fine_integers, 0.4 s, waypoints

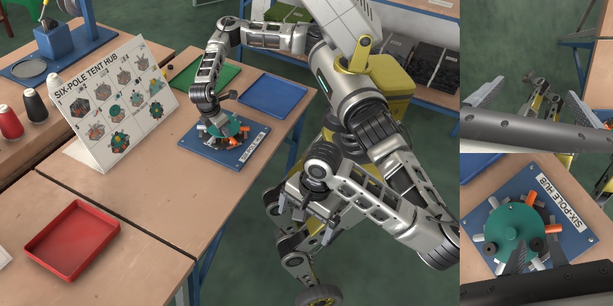R 367 -136 78, -37 -17 -91, -42 91 0, 36. L 271 377 240, 0 0 -100, 60 -80 0, 110. Base. Camera 558 859 997, -15 -68 -71, -98 18 4
36722,-13577,7815,5840,-26628,1293,3625,27098,37702,24015,29778,9978,-12,11000,0,0,0

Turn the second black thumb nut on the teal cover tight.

36806,-13567,8438,5820,-26656,1307,3582,27082,37725,24019,29779,9979,-15,11000,2,-1,-1
